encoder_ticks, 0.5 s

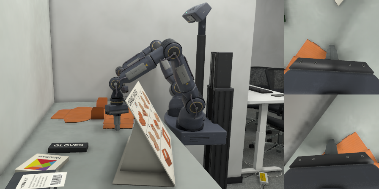R joints 2 25 -5 98 -27 58 -46, 463 -309 13, 0 -9 -100, -81 59 -5, 0. L joints 1 27 -9 94 -24 58 -52, 479 319 13, -1 8 -100, 83 55 4, 0. Torso joints 369. Base. Camera 453 1565 422, -8 -98 -19, -100 8 1
2071,2331,1986,3159,1742,2704,1526,0,2057,2356,1950,3114,1769,2712,1455,0,369,0,0,2048

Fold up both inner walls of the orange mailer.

2057,2332,1988,3162,1741,2708,1544,0,2041,2358,1954,3118,1767,2715,1475,0,369,0,0,2048
